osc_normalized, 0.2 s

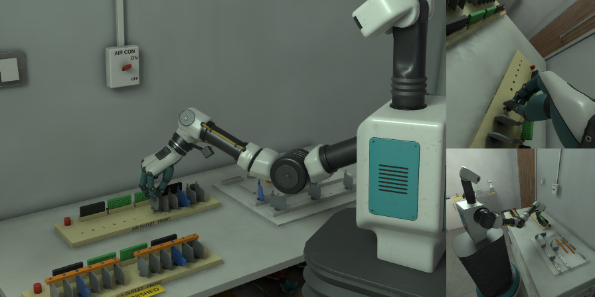R 695 -95 72, 19 0 -98, 45 89 9, 0, tips 15 40 124, 24 52 126, 6 54 125, -10 43 56, -22 42 50. Base. Camera -276 1214 822, 47 -81 -35, -86 -51 2

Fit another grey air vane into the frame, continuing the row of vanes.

[0.002, 0.000, -0.057, 0.000, 0.000, 0.000, 1.00, 0.000, 0.000, 0.000, 0.000, 0.000, 0.000, 0.000, 0.000, 0.000, 0.000, 0.000, 0.000, 0.000, 0.000, 0.000, 0.000, 0.000, 0.000]
